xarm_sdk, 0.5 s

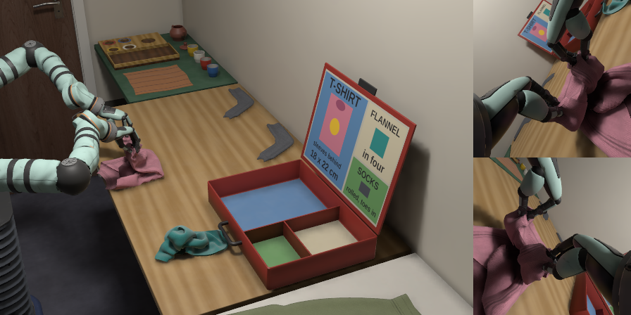R 609 -67 894, 30 0 -95, 86 43 27, 0, tips 15 34 103, 18 48 105, 4 43 106. L 613 44 897, 31 0 -95, -85 44 -28, 0, tips 13 -29 105, 18 -41 105, 4 -42 106. Base. Camera 272 -1792 1882, 32 80 -51, 92 -38 -2
right.set_servo_cartesian([608.8, -67.4, 894.0, 163.9, 7.7, 114.6])
right.set_gripper_position(0)
right.move_thumb(14.6, 34.1, 103.1)
right.move_index(17.9, 48.4, 104.6)
right.move_middle(3.6, 42.6, 106.2)
left.set_servo_cartesian([613.1, 43.9, 897.3, -163.5, 7.8, -115.3])
left.set_gripper_position(0)
left.move_thumb(13.3, -28.9, 105.0)
left.move_index(18.1, -41.1, 105.2)
left.move_middle(3.9, -41.6, 105.8)
base.move(0.0, 0.0, 0.0)

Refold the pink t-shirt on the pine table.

right.set_servo_cartesian([591.7, -70.3, 882.9, 155.6, 11.2, 112.9])
right.move_thumb(17.8, 67.4, 82.2)
right.move_index(15.9, 25.6, 92.5)
right.move_middle(4.9, 27.3, 96.8)
left.set_servo_cartesian([594.4, 41.4, 885.2, -155.2, 11.4, -113.2])
left.move_thumb(19.0, -69.6, 80.1)
left.move_index(13.9, -14.9, 89.1)
left.move_middle(4.3, -27.0, 97.5)
base.move(-0.1, 0.0, 0.0)
